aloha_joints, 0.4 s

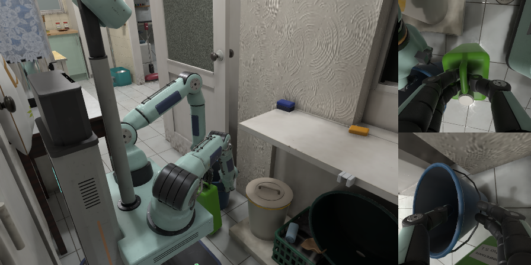R joints -28 103 -16 61 122 22 3, 668 238 261, 37 54 -75, -9 -79 -61, 48, tips 0 -36 177, 15 35 178, -15 35 178. L joints -10 63 -19 121 28 -11 -11, 486 210 354, 10 1 -99, -98 -17 -10, 0, tips 0 9 175, 15 -4 177, -15 -7 179. Torso joints 222. Camera -247 -807 1354, 51 73 -46, 81 -59 -4
[-0.168, 1.102, -0.329, 2.107, 0.481, -0.185, -0.200, 0.00, 0.000, 0.009, 0.175, 0.015, -0.004, 0.177, -0.015, -0.007, 0.179, -0.497, 1.796, -0.280, 1.058, 2.137, 0.383, 0.050, 0.32, 0.000, -0.036, 0.177, 0.015, 0.035, 0.178, -0.015, 0.035, 0.178, 0.222]

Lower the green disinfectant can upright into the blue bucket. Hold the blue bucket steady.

[-0.246, 1.012, -0.386, 2.165, 0.483, -0.123, -0.216, 0.00, 0.000, -0.016, 0.160, 0.015, 0.016, 0.166, -0.015, 0.014, 0.166, -0.499, 1.799, -0.285, 1.058, 2.146, 0.389, 0.044, 0.32, 0.000, -0.037, 0.176, 0.015, 0.035, 0.178, -0.015, 0.035, 0.178, 0.224]
